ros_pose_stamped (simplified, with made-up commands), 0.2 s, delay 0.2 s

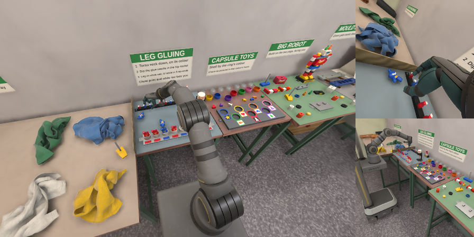R 635 154 896, 7 28 -96, 61 75 26, 21, tips 13 16 104, 12 63 105, 5 36 62. Base. Head -15 48. Camera 16 138 1443, 64 -17 -74, -26 -97 0
pose: {position: {x: 0.6350, y: 0.1536, z: 0.8959}, orientation: {x: -0.326, y: -0.934, z: -0.144, w: 0.011}}
gripper: {position: 0.0208}
thumb: {thumb_x: 0.0126, thumb_y: 0.0161, thumb_z: 0.1044}
index: {index_x: 0.0124, index_y: 0.0627, index_z: 0.1053}
middle: {middle_x: 0.0052, middle_y: 0.0364, middle_z: 0.0621}
base: {forward: 0.0000, left: 0.0000, turn_left: 0.000}
head: {pan: -0.264, tilt: 0.839}

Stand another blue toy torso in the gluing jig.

pose: {position: {x: 0.6571, y: 0.1854, z: 0.8645}, orientation: {x: -0.381, y: -0.891, z: -0.177, w: 0.173}}
gripper: {position: 0.0210}
thumb: {thumb_x: 0.0129, thumb_y: 0.0165, thumb_z: 0.1044}
index: {index_x: 0.0123, index_y: 0.0623, index_z: 0.1053}
middle: {middle_x: 0.0051, middle_y: 0.0366, middle_z: 0.0617}
base: {forward: 0.0001, left: -0.0001, turn_left: 0.000}
